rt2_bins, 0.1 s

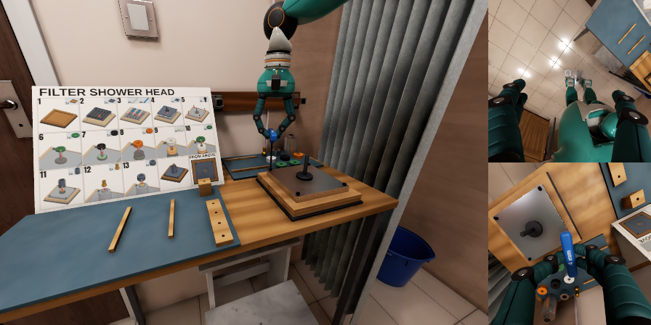R 390 -476 154, 0 1 -100, 85 53 1, 10, tips 0 -14 145, 12 12 146, -12 15 146. L 342 184 389, 0 -7 -100, 4 -100 7, 126, tips 0 75 145, 12 -74 147, -12 -74 147. Base. Head -52 22. Camera 165 -73 251, 58 -73 -37, -78 -62 0

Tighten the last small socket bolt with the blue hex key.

0 129 128 128 128 129 84 255 128 128 128 128 128 128 128 128 128 128 128 128 128 128 128 0 128 128 128 128 128 128 128 128 128 128 128 128 128 128
